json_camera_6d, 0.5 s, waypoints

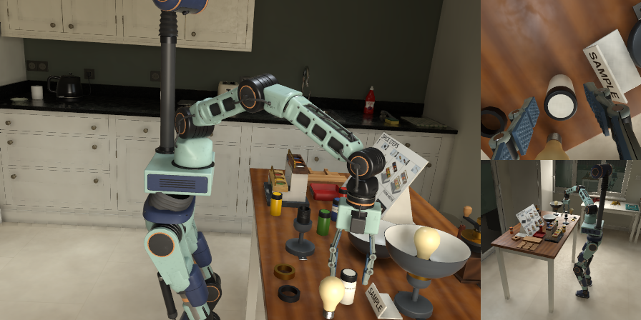R 267 275 1032, -6 96 29, 96 13 -24, 63. Base. Camera 624, 6 -96 -29
{"arm": {"position": [0.267, 0.275, 1.032], "rotation": [0.264, -0.265, 0.928, 0.963, 0.131, -0.236], "gripper": 0.063}, "base": [0.000, 0.000, 0.000]}

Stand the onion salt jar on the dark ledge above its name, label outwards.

{"arm": {"position": [0.267, 0.277, 1.033], "rotation": [0.264, -0.265, 0.927, 0.962, 0.133, -0.236], "gripper": 0.030}, "base": [0.000, 0.000, 0.000]}
